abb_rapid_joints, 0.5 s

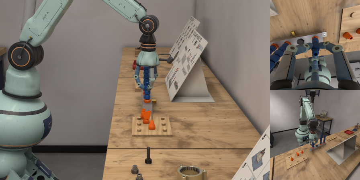R joints 10 20 98 2 55 121, 468 -80 960, -2 0 -100, -66 -75 1, 16, tips 0 -15 145, 15 9 145, -14 8 145. Torso joints 234. Base. Camera 405 -1854 1410, 1 97 -25, 100 -1 0
MoveAbsJ [9.6,19.7,97.5,1.8,54.6,120.6], vmax, fine, tool0;
g_MoveTo 16.4;
Set_thumb [0.0,-15.0,144.6];
Set_index [14.6,9.3,144.6];
Set_middle [-13.9,8.5,145.1];
Set_torso [234.3];
Set_base [0.0,0.0,0.0];

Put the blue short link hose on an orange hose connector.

MoveAbsJ [9.8,19.0,97.1,1.8,56.0,120.5], vmax, fine, tool0;
g_MoveTo 28.1;
Set_thumb [0.0,12.9,126.6];
Set_index [-18.8,-11.0,116.5];
Set_middle [21.3,-11.8,115.1];
Set_base [0.0,0.1,0.0];
